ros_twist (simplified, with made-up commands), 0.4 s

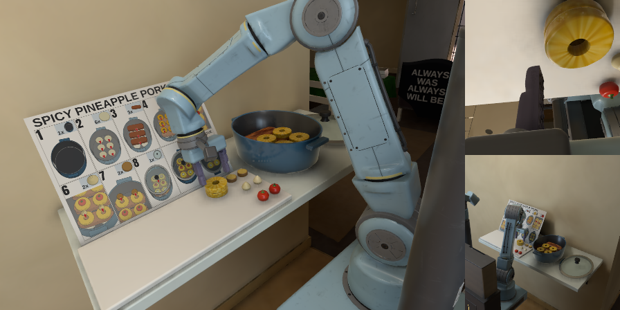R 413 204 70, -18 -2 -98, 10 -100 0, 65. Camera -124 479 432, 73 -50 -46, -61 -79 -11

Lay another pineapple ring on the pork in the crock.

twist: {linear: {x: 0.004, y: -0.001, z: -0.051}, angular: {x: 0.00, y: 0.00, z: 0.00}}
gripper: {position: 0.065}
